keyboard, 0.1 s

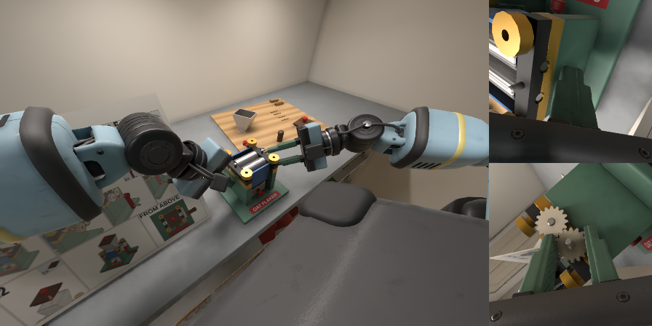R 78 288 323, -94 34 0, 31 86 -41, 28. L -37 310 256, 46 82 34, -65 57 -50, 0. Base. Head -42 44. Camera 386, 0 69 72, 100 0 0

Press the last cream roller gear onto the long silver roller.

R> w1 z15
